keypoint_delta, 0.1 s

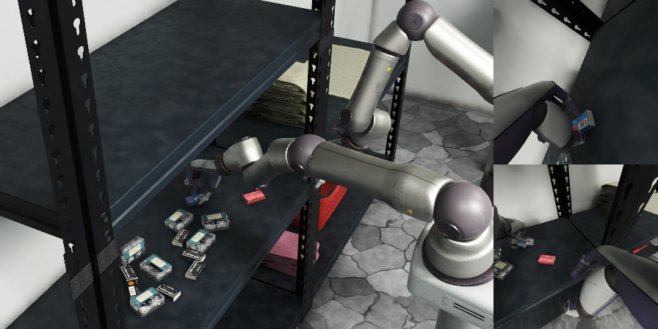R 185 1119 1585, -44 82 -37, -30 25 92, 21, tips 17 21 137, 25 81 138, 6 36 98, -11 30 88. L -144 1192 1610, -40 90 -18, 62 12 -77, 5, tips 16 -30 137, 24 -70 138, 6 -32 79, -11 -28 70. Camera 1811, 0 56 83, 100 0 0

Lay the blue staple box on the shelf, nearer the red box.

R500500500501499496499501504t500500499i500500500m500500500r500500499 L500500500502501497497500504t500501500i500499500m500500501r500500501
